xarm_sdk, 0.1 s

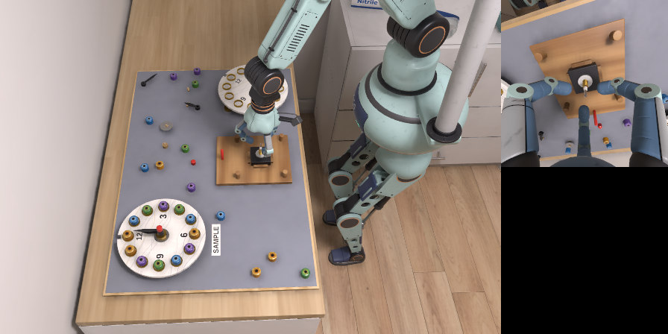R 401 186 83, 1 0 -100, 70 72 1, 42, tips 0 -29 133, 25 15 135, -25 13 135. Base. Camera 469 1031 1126, -3 -59 -81, -100 4 0
arm.set_servo_cartesian([401.5, 186.3, 83.2, 179.7, 0.1, 135.9])
arm.set_gripper_position(249)
arm.move_thumb(0.0, -28.9, 133.2)
arm.move_index(24.9, 14.8, 135.1)
arm.move_middle(-25.2, 13.5, 134.9)
base.move(0.0, 0.0, 0.0)

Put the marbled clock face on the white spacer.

arm.set_servo_cartesian([403.3, 156.2, 112.2, 179.7, 0.1, 133.4])
arm.set_gripper_position(605)
arm.move_thumb(0.0, -60.9, 146.2)
arm.move_index(56.9, 32.8, 147.1)
arm.move_middle(-57.2, 32.5, 146.9)
